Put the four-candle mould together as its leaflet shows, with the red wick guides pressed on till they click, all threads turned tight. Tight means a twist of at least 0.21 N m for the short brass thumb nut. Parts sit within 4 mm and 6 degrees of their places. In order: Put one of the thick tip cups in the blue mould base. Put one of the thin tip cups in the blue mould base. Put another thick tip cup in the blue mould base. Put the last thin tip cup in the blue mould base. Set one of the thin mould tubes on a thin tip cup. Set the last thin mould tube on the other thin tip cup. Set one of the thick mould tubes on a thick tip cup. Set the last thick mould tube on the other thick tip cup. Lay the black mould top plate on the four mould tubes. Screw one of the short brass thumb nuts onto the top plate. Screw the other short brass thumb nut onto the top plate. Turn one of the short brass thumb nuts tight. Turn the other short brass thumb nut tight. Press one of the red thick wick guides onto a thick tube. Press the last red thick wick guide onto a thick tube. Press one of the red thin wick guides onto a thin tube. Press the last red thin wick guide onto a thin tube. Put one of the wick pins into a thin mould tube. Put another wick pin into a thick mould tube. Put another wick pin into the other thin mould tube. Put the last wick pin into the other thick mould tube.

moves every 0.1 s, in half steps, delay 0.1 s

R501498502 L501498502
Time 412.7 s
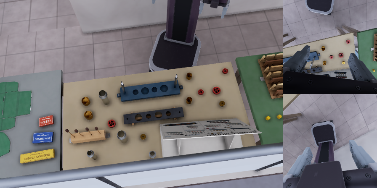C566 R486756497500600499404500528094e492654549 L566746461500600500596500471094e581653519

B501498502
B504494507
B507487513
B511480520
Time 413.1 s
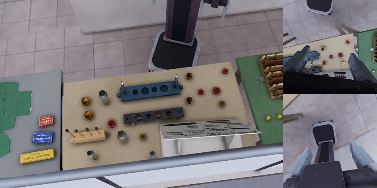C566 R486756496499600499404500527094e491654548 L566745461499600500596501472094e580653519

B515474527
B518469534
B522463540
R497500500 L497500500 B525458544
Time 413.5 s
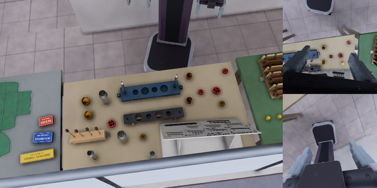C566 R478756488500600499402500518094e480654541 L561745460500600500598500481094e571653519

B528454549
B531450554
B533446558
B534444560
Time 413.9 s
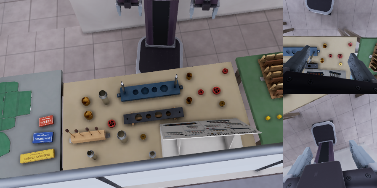C566 R467756472500600499400500503094e462654525 L553745457499600500600500496094e555653517

B537441564
B538440565
B538439565
B538438566
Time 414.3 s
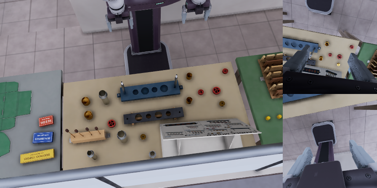C566 R456756449500600499401500484094e442654502 L543745452500600499599500515094e535653511

B538439566
B537440565
B536443562
B534446558
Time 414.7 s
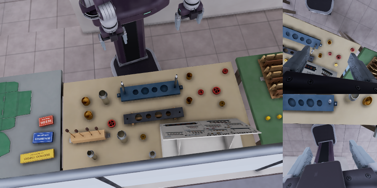C566 R450756425500600500407500464094e426654473 L535745444500600500594500535094e515653501

B532449555
B529451552
B526456547
B524461542
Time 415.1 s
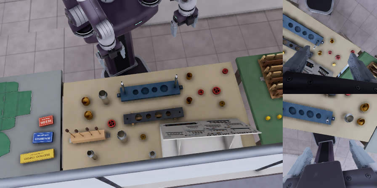C566 R449756404500600500414500450094e418654447 L530746437500600500587500549094e501653489

B520466536
B516472529
B513478523
B509484517
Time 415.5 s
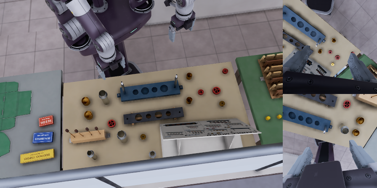C566 R450756390500600500419500441094e414654429 L528745432500600500581500558094e492653480

B505491510
hold
hold
R485518504500498500500 L508526501
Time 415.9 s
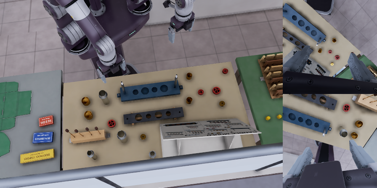C566 R451756388500600500421500439094e414654424 L527745431500600500580500560094e490653477

R464540499500496500500 L515556496
R450558493500494500500 L518578491
R440566490500492500500 L520592490500500500464
R432570486500492500500 L524602492
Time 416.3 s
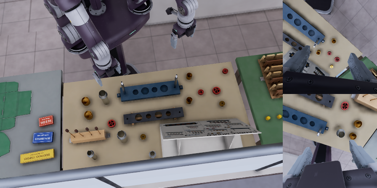C566 R443766387500600500423501436094e415655421 L531759430499600500580500560094e496656471

R428570484498492501476 L527604492
R426570478498490501500 L527604492
R426566475498490501500 L525602494
R427568480497492502500 L524602492
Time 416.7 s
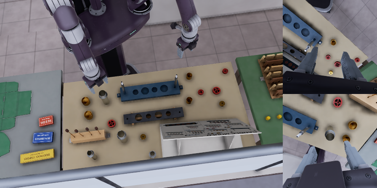C566 R428781383501600501428501431070e416660409 L537781428499600500580501560058e509666458

R429570488497492502500 L524602492
R430572500498492501500 L525602494
R433574510498492501500 L525602494499498498500
R437576520497490500500 L524598495
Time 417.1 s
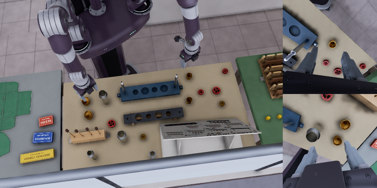C566 R413798380500600501432500427070e412670392 L542804425499600500580501560058e521681448

R444574525497490500500 L522592496
R448574527498492501500 L518572497
R455572526500492503500 L513552498
R469560516 L506526498
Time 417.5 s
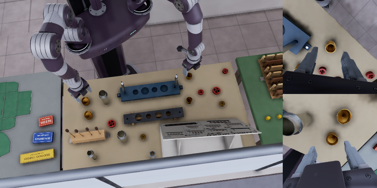C566 R402815385501600501437501422070e401686380 L547822424499600500579500561058e530698441

R483544510498496501500 L503508500
R492524506
Re526502661 L500498503
Re528494664
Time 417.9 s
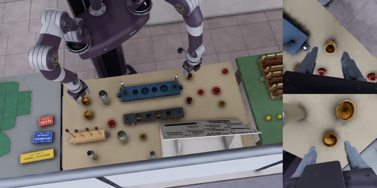C566 R398823386501600500439501421070e395697375 L548824424500600500579500561058e531702441

Re528494664
Re527494662
Re527494662
Re525494664
Re525494664
R500498503
Re525494664
Re525494664 L500498503
R498498501
Re525494664
Re525494664
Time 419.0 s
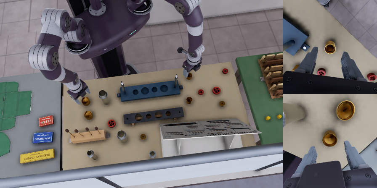C566 R398822386500600500439500421070e396697375 L548824424500600500579500561058e531702441

Re527494662
Re527494662
Re527494662
Re525494664
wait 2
R500516503
R501534502
R501544502 L498498501
R501542502
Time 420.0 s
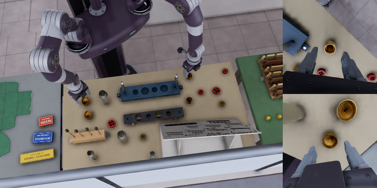C566 R398826387500600500439500421070e396702373 L548824424500600500579500561058e531702441

R501534502
R500526503
R500512503
hold
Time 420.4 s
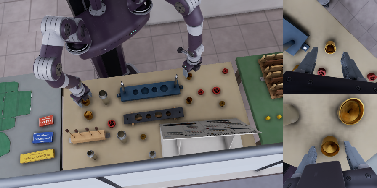C566 R399834386500600500439500421070e395710370 L547824424500600500579500561058e531701441

hold
R500500503500500500460
R500500503500500500460
R498498501500500500460
hold
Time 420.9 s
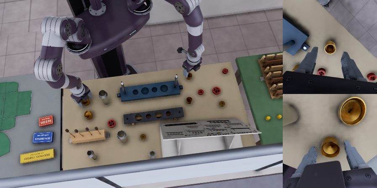C566 R399835386500600500439500421070e395711370 L547824424500600500579500561058e531701441

hold
hold
R501498502500500500460
R501498502498500501490
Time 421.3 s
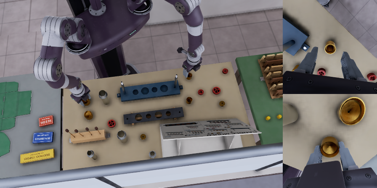C566 R398835386500600500439500421044e395711370 L547824424500600500579500561058e531701441

R500498503498500501490
R500500503500500500490
hold
hold
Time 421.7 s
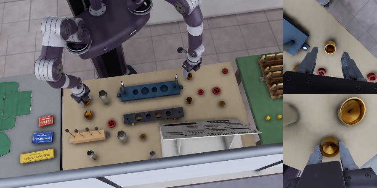C566 R399835386500600500439500421044e396711370 L547824424500600500579500561058e531701441

hold
hold
R500470500
R503440500
R506416498
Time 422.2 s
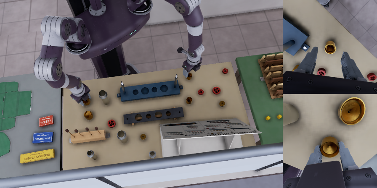C566 R399833386500600500439500421044e396708371 L547824424500600500579500561058e531702441

R515402496
R527396492
R540400487
R557414482e557416552 Le498500501
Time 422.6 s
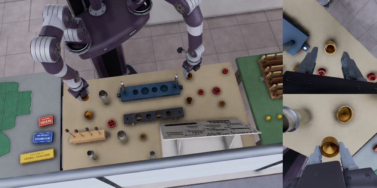C566 R402813385500600500439499421044e402687380 L547824424500600500579500561058e531701441

R572428479
R585446476
R594464475
R603476478
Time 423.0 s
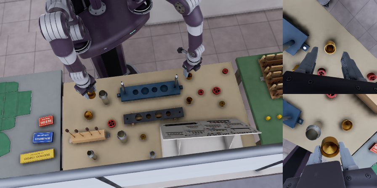C566 R417798382500600500439500421044e415672390 L548824424500600500579500561058e531702441

R608486484
R608500497
R606510508
R604522522
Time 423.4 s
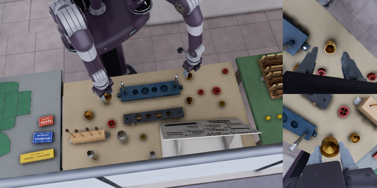C566 R440795378499600500439499421044e429672394 L548824424500600500579500561058e531701441

R598530531
R593538540499500498500
R586544548
R582550553
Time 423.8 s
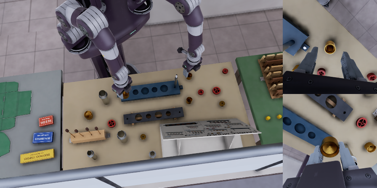C566 R461802384499600499439499421044e446679398 L548824424500600500579500561058e531701441

R577552552
R573554550
R566554545
R547548532
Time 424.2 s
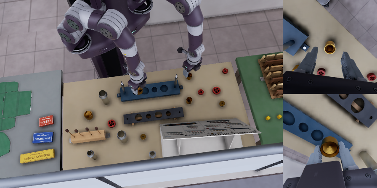C566 R478814395499600499439499421044e461690404 L548824424500600500579500561058e531701441

R528538521
R513520510
hold
hold
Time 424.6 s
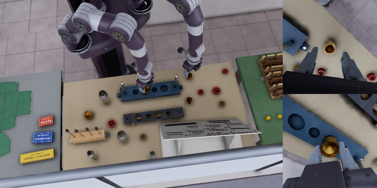C566 R486822400499600500439499421044e467699408 L548824424500600500579500561058e531701441

hold
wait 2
R499498498
hold
R497496500
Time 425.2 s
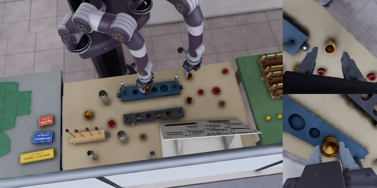C566 R486822400500600500439500421044e467699407 L548824424500600500579500561058e531701441

hold
hold
R493506508 L498514501
R488516514 L497532500
R488524511 L497540500
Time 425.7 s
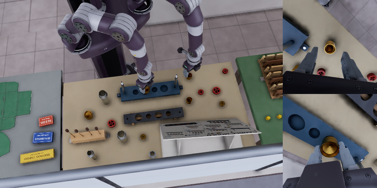C566 R485823401500600500439500421044e467699407 L548825424500600500579500561058e531703441

R492528506 L499538498
R495526504 L497532500
R497522502 L498522501499500498460
R497518502 L498510501499500498460
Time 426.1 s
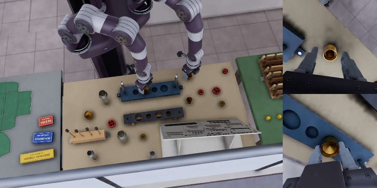C566 R484829402500600500439500421044e469705408 L548834424499600500579500561058e533710439

R496514501 L497502502500500500460
R497506500 L496498501500500500490
L497498500500500500490
L499498498500500500490
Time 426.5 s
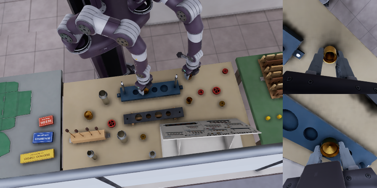C566 R484832402500600500439500421044e470707407 L548836424500600500579500561031e533712439

hold
hold
L498498501
hold
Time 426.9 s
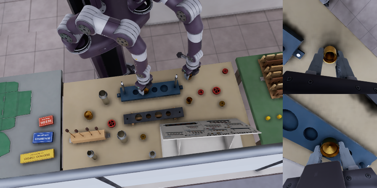C566 R484832402500600500439500421044e470708407 L548836424500600500579500561031e533712438

hold
hold
hold
L497498500
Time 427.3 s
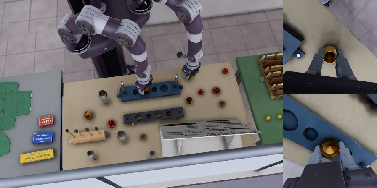C566 R484832402500600500439500421044e470708407 L548836424500600500579500561031e533712439

hold
hold
R497504500500500500510 L497498500
hold
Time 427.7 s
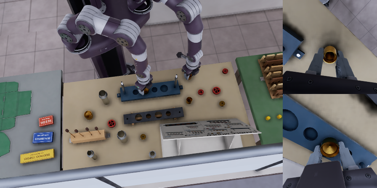C566 R484832402500600500439500421044e470708407 L548836424500600500579500561031e533712438

hold
hold
R498494501 L497494500
R497474500 L494474502
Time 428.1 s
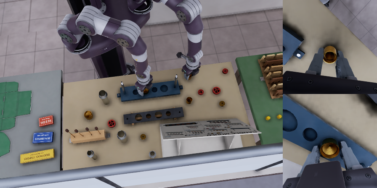C566 R484833402500600500439500421054e470708407 L547836424499600500579500561031e533712438

R496454495 L485452504
R485448476 L459440508
R470456453 L431442514
R457470430 L412454516500494500500
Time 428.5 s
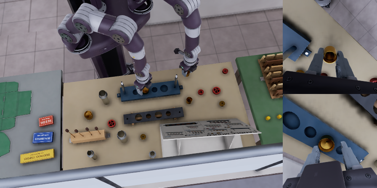C566 R482824399500600500439500421054e467701406 L542826425500600499579500561031e530703439

R452480413500500500516 L404464515500486500500
R449490408 L402474503501482502500
R447494410 L403480488501476502500
R440498413 L411484462501474502500
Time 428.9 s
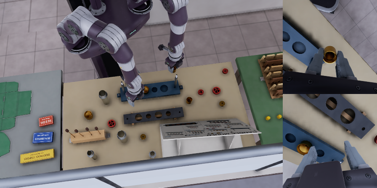C566 R472820380501600500439501421070e458697393 L521819427500600499572500569031e518694437

R432498419 L423488438501474502500
R423498430 L436496421500474500500
R414498442 L447504412500474500500
R403498460 L458512417500472500500
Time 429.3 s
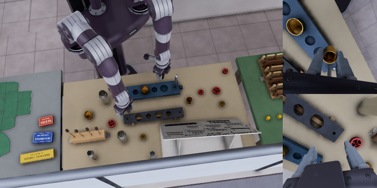C566 R457820363501600500439501421070e446697381 L505818414500600500557500582031e504692426

R399498478 L466518435499472498500
R395498496 L477522462497476500500
R396498511 L491518484498482501500
R396498521 L498510497
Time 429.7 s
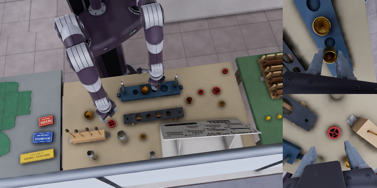C566 R435820359501600500439500421070e431695373 L499822402500600500541500591031e496697420

R398500524501500502500
R402506523
R410510517
R432514513500500500500
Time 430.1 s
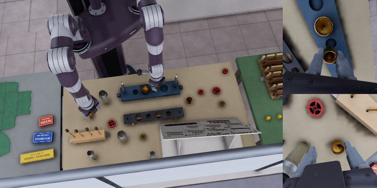C566 R413821364500600500439500421070e414695370 L499823401500600500539500592031e496699419

R457518510
R481512502
hold
hold
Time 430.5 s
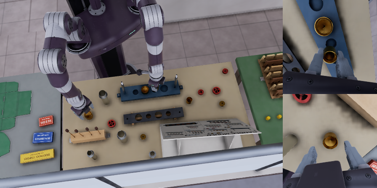C566 R405824365501600500439501421070e404699371 L499823401500600500539500592031e496699419

R500496503
hold
hold
hold
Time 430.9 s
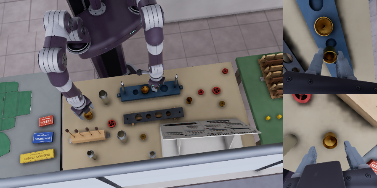C566 R405824365500600500439500421070e404698372 L499823401500600500539500592031e496699419

hold
L502498503
R502498503
L502498503
hold
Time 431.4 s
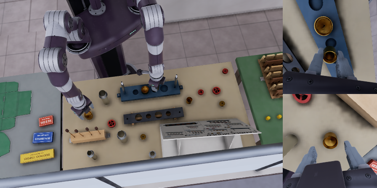C566 R405824365500600500439500421070e405698372 L499823401500600500539500592031e496699419

hold
hold
R500514503 L492506506
R497530502 L484514509
R497536502 L487522510
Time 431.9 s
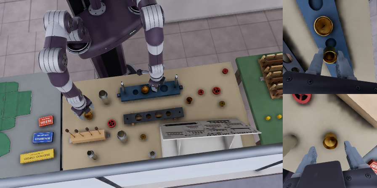C566 R405826365500600500439500421070e405700372 L499824402500600500539500592031e496700419

R498536501e501538512 L492526506e497514492
R500530503e502534513 L498526504e500526490
R501518504500500500460e500522507 L501522504e502514493
R501508504500500500460 L501518502
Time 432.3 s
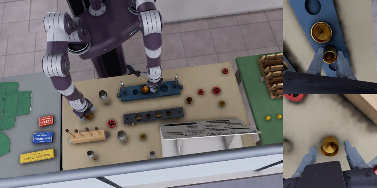C566 R405834365500600500439500421070e404708373 L496830403500600500539500592031e494705417

R501502502500500500460 L501514502
R500500503500500500490 L500508503
R500500503498500501490
R500500503500500500490 L500500503
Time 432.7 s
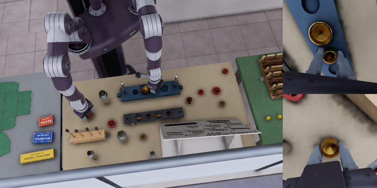C566 R405835365500600501439500421044e404709373 L497833403500600500539500592031e495708416

hold
hold
hold
L500502503500500500510
